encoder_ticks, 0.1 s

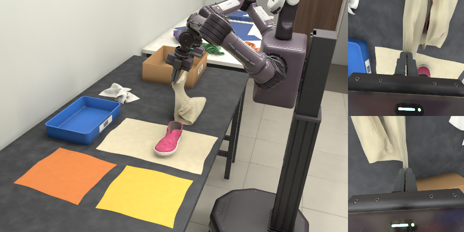R joints 131 32 -117 108 -71 20 73, 498 -129 183, 21 1 -98, 98 2 21, 2. L joints 134 31 -117 109 -72 22 77, 488 120 198, 21 1 -98, -98 -2 -21, 3. Torso joints 635. Base. Camera 7 1678 845, 26 -85 -45, -95 -32 6
3541,2413,712,3282,1236,2271,2876,2,3569,2396,721,3293,1225,2296,2924,3,635,0,0,2048

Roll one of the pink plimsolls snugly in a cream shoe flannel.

3577,2444,719,3375,1236,2278,2935,1,3616,2420,721,3385,1237,2315,2989,4,635,0,0,2048
